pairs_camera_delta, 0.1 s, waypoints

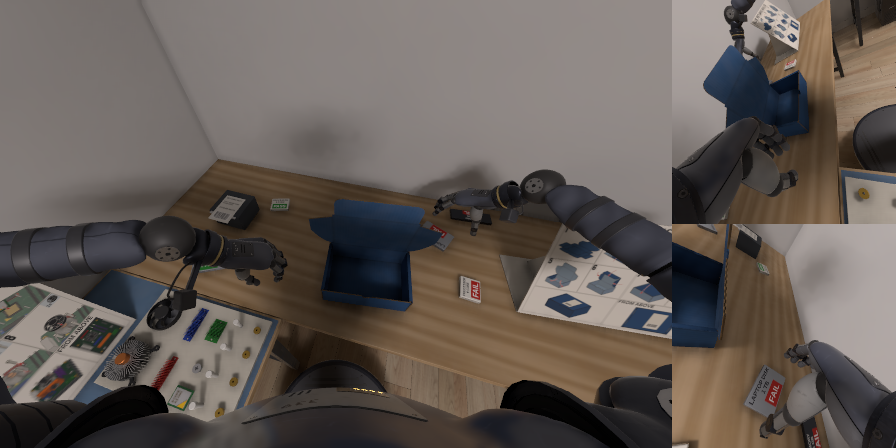R 354 -7 671, 0 62 79, -72 -54 42, 96, tips 15 -11 123, 21 105 124, 4 106 126, -12 105 122, -28 104 102. L -163 128 524, 0 61 79, -95 24 -18, 30, tips 15 -24 124, 21 -69 125, 4 -70 125, -13 -70 122, -27 -72 109. Base. Head -1 52. Camera 665, 0 -61 -79

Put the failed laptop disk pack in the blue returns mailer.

R: position x=-2 y=-1 z=+47 rotation rx=+0.5 ry=+0.2 rz=-0.1 thumb thumb_x=+0 thumb_y=+0 thumb_z=+0 index index_x=+0 index_y=+0 index_z=+0 middle middle_x=+0 middle_y=+0 middle_z=+0 ring ring_x=+0 ring_y=+2 ring_z=+0 little little_x=+0 little_y=+0 little_z=+0 | L: position x=-1 y=+0 z=+0 rotation rx=-0.2 ry=+0.6 rz=+0.6 grip=+1 thumb thumb_x=+0 thumb_y=+0 thumb_z=+0 index index_x=+0 index_y=-1 index_z=+1 middle middle_x=+0 middle_y=+0 middle_z=+0 ring ring_x=+0 ring_y=+0 ring_z=+0 little little_x=+1 little_y=+0 little_z=+1 | head pan=+0.7 tilt=-0.3
